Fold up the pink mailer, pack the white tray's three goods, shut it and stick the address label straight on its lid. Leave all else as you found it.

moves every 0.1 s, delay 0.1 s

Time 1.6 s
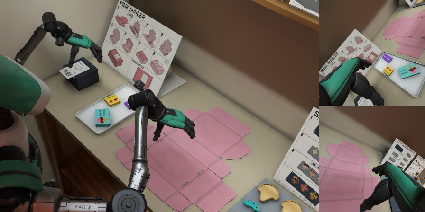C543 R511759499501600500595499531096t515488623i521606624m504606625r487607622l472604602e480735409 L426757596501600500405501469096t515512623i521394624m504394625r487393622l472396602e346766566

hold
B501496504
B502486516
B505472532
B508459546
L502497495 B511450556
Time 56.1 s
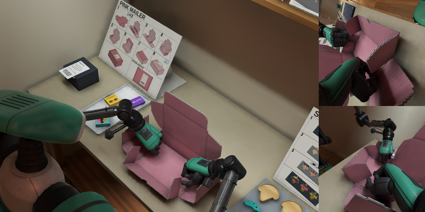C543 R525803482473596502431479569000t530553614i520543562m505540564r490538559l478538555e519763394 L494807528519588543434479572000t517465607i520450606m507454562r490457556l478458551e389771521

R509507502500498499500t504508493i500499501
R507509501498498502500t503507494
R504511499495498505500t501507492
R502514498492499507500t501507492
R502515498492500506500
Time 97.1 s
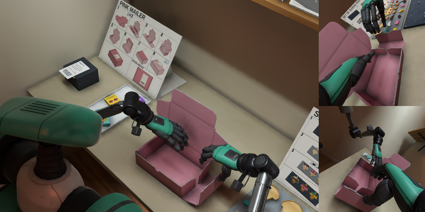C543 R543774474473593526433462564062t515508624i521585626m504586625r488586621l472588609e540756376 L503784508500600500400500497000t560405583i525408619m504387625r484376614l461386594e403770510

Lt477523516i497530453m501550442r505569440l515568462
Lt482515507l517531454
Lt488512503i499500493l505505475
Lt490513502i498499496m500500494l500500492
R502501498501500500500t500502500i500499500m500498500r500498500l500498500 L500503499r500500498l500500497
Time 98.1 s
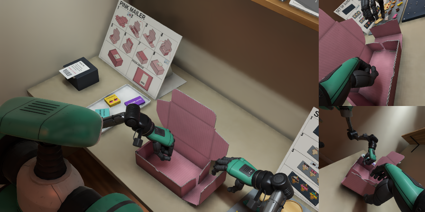C543 R553781466465588533436452560055t515513625i521582626m504583625r488583621l472584609e539758373 L504799507499600500400499497000t536434602i518456565m505460564r490463558l478463556e400774507

R505512497502500503500t500506499i500495499r500495500l500495500 L500533499t499501500i500500499l500499499
R499510500502500502500t499499500i500498500m500498500r500498500l500498500 L500524500
R498510501502500502500t500502500i500498500r500495500l500495500 L500518500t500499500
R499509501502500502500t501511498i500494499m500496499 L500515499
R499509501502500502500t500503500i500496500m500495500r500496500l500495500 L500514499
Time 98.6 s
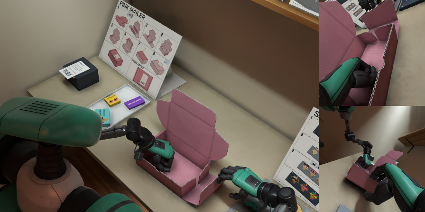C543 R555788465460583538439445557039t515522624i521575625m504578625r488575622l472577609e537762375 L504814507500600500400500497000t535433600i519456563m505460564r490463558l478462554e397779503

R499510502502500502500t500501500i500496500m500495500r500496500 L499513500t499501502
R499511502502500502500t499500501i500497500m500496500r500495500l500495500 Lt499503504
R500511502502500503500i500496500m500495500 L499511500500500502500t499504505
R500511503502500503500t500503500i500496500m500495500r499495500l500495500
R499510503502500502500t500503500i500497500m500495500 Lt499505506
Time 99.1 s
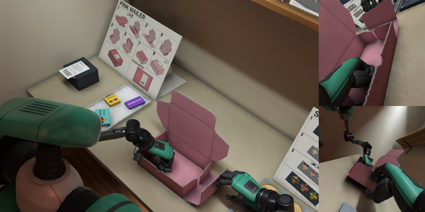C543 R554793466457580541442440555030t515525624i521569625m504570625r488569622l472571609e535765376 L504814507502600499400502498000t535431598i519456563m505460564r490463558l478462554e396779503

R499510502502500502500t500503500i500496500m500495500r500495500l500495500 Lt499506507
R500510502502500502500t500503500i500496500m500495500r500496500
R500509502502500502500t500503500i500496500m500496500 Lt498507508
R500506501t500503500 Lt498508508
Rt500507498i500497499m500498499 Lt498508509
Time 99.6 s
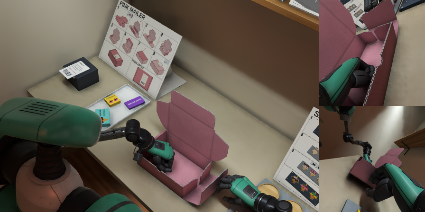C543 R553798467454577544444436553019t515529624i521563625m504563625r487563622l472565609e534767378 L504814507502600499400502498000t535432598i519456563m505460564r490463558l478462554e396779503

Rt500501500i500499500m500499500 Lt498509509
Rt500504499i500499500m500499500 Lt498509510
Rt501510497i500495499m500497499 Lt498510510
Rt500500501i500501500m500499500 Lt498510511
R502500502t500504500i500498500m500499500 Lt498511511
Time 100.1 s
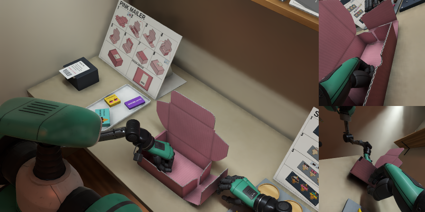C543 R553798466454577544444436553006t516538622i521559624m504560624r487563621l472565609e534767378 L504814507502600499400502498000t534432598i519456563m505460564r490463558l478462554e396779503

R502500503t499493502i500503501m500502501 Lt498512512
hold
R501501501 Lt498513513i500501500
Lt498514513
Lt498514514i500501501
R497501506e501499499 Lt498515514
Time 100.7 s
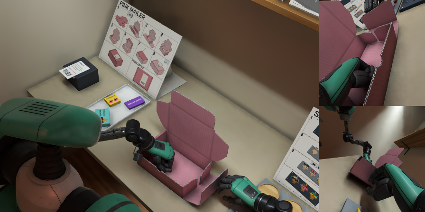C543 R554798467454577544444436553015t515531624i521562625m504562625r487563621l472565609e534767379 L505814507502600499400502498000t534432599i519457563m505460564r490463558l478462554e396779503

R490502514
R485498518 Lt499515514
R484492518500500501500 Lt499516515
R484490517502500503500
R484491517505500505500m500501500 Lt499517515i501501500
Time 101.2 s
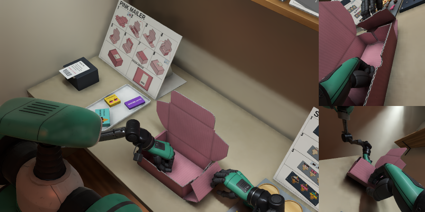C543 R547796474453576545445435552014t515531624i521561625m504561625r487563621l472565609e533769380 L505814507503600499400503498000t534433600i519457564m505460564r490463558l478462554e396779503

R483493518504500505500m500502501
R482496519 Lt499518515
R483498518499500500500m500502501
R485498517497500497500e501498503
R488497515494500493500 Lt499518515
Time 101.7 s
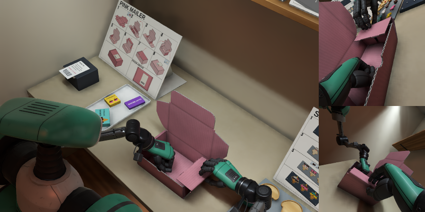C543 R538792483450573547447431550017t515530624i521562625m504563625r487563621l472565609e531771383 L505813507503600499400503498000t534433601i519458564m505460564r490463558l478462554e396779503

R492497512491500490500t501501500 Lt500519515
R494499509488500488500t500502500m500499500
R495501507487500487500
R496503505487500487500
R497505505488500487500t499503500
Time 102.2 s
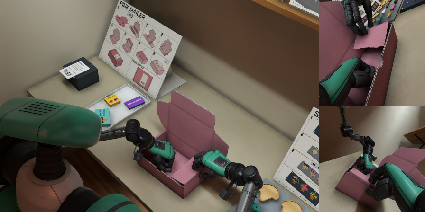C543 R534792487465588533436452560017t516530625i521563625m504563626r487563621l472565609e535766384 L505813507503600499400503497000t534434601i519458564m505460564r490463558l478462554e396779503

R497508505488500487500
R497511505488499487500 Lt499520514
R497514504488498488500m500499499
R497516504489496488500t500504499
R498517503491495490500m500499500
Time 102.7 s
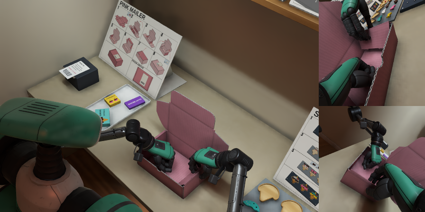C543 R534796487488599512428483567018t515530625i521563625m504563625r487563621l472565609e538761389 L505813507503600499400503497000t534434601i519458564m505460564r490463558l478462554e396779503

R499518503493495492500i501499500 Lt500519514
R499516502495496495500t500505498
R500511501497498498500t500506498m500498500
R501506500t500507498i500497500 Lt500520515
Rt501515496i499493498m500497499r500495500l500494500
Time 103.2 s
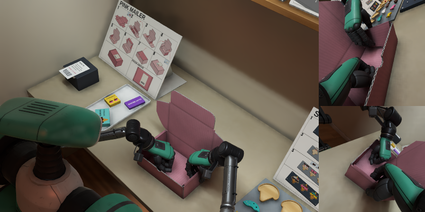C543 R533802488500600500422500562020t515528625i522564626m504563625r487563621l472565609e537759395 L505814507503600499400503497000t534434600i519458564m505460564r490463558l478462554e396779503

Rt502525492i499487496m500494498
Rt504533486i499482493m500491496
Rt504532487r501495498
Rt504530488r501495498
Rt504528489r501495498
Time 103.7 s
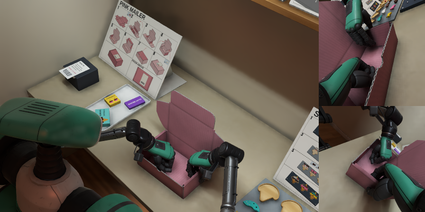C543 R534803487501600500422501562013t515533623i522562625m504561625r487559622l472559609e537759395 L505814507503600499400503497000t534434600i519458564m505460564r490463558l478462554e397779503

hold
hold
Rt502515496i499492498m500496499r500498499
Rt500501500i500500501m500500501r499500500
Rt500499500i500501500m500501500r500501500l500501500
Rt500500499i500501499m500502499r500502500l500502500
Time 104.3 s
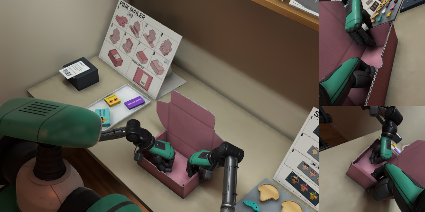C543 R534803488501600500422501562016t515531624i522563626m503562625r487559622l472559609e537759395 L505814507503600499400503497000t534434600i519458564m505460564r490463558l478462554e397779503

Rt500501499
hold
hold
Rt501501500i499501500m501502501r500502500l501504500
Rt501505500i499499500m501500501r500499500l501501500
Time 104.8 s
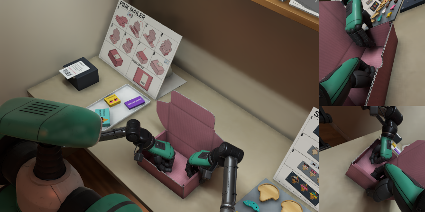C543 R533803488500600500422500562020t515529624i521565625m503564624r487561622l472561609e537760395 L505814507503600499400503497000t534434600i519458564m505460564r490463558l478462554e397779503

Rt501510498i500496499m500498500
Rt501513497i500493499m500497499
R500501501500500500500t501511497i500495499r500498499
Rt500508498i500496499l500499500 Lt500520515
Rt500505499i500498500m500499500
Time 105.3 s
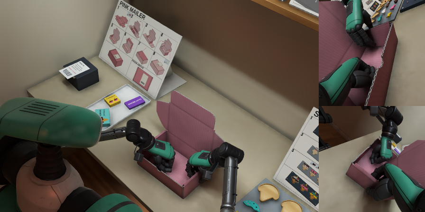C543 R534803488500600500422500562018t515530624i521564625m504563625r487561621l473562609e537760395 L505814507503600499400503497000t534435600i519458564m505460564r490463558l478462554e397779503

R501501501t500503499i500499500m500500501r501500500
R502501500t500502500i500499500
Rt501510497i500495498m500498499
R502501500t502520494i499489497m500495498r500498499
Rt503529488i499484494m500492496r500496499
hold
Ri499483494m501491497r500496499l500499500
